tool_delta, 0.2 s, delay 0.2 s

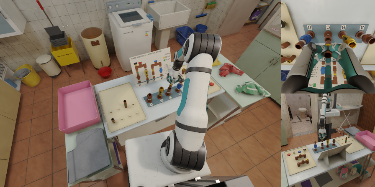R 265 778 663, 0 100 0, -85 0 53, 18, tips 0 -18 146, 17 -5 146, 10 13 146, -10 14 146, -17 -5 146. Base. Camera 978, 0 82 57, 100 0 0

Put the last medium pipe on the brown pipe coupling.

R500501531500500500485t500514492i481505489m489483488r509483489l518508489 B500500500
